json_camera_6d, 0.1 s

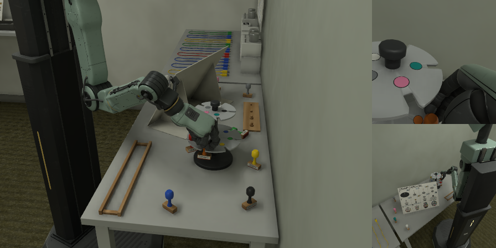R 60 58 1185, 16 68 72, 89 21 -40, 17, tips 18 37 148, 30 73 150, 8 72 150, -14 52 67. Base. Camera 728, 0 -88 -47
{"arm": {"position": [0.060, 0.058, 1.185], "rotation": [0.420, -0.703, 0.574, 0.894, 0.211, -0.395], "gripper": 0.017, "thumb": [0.018, 0.037, 0.148], "index": [0.030, 0.073, 0.150], "middle": [0.008, 0.072, 0.150], "ring": [-0.014, 0.052, 0.067]}, "base": [0.000, 0.000, 0.000]}

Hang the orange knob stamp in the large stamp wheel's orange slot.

{"arm": {"position": [0.048, 0.055, 1.193], "rotation": [0.559, -0.662, 0.500, 0.804, 0.283, -0.523], "gripper": 0.002, "thumb": [0.020, 0.045, 0.146], "index": [0.030, 0.068, 0.149], "middle": [0.008, 0.069, 0.149], "ring": [-0.014, 0.052, 0.067]}, "base": [0.000, 0.000, 0.000]}
